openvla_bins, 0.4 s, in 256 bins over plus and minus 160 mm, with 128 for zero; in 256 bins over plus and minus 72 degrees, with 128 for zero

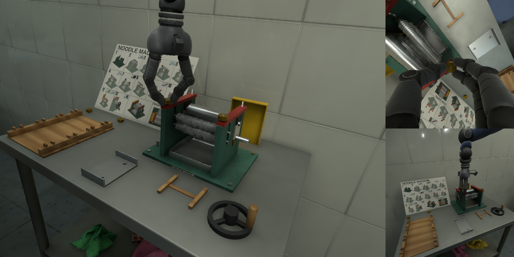R -68 -87 643, -9 90 42, -95 4 -30, 12, tips 0 -18 176, 15 16 178, -15 16 178. Camera 1193, 8 -91 -42

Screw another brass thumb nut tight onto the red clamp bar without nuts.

129 128 127 122 187 155 1 128 128 128 128 128 128 128 128 128
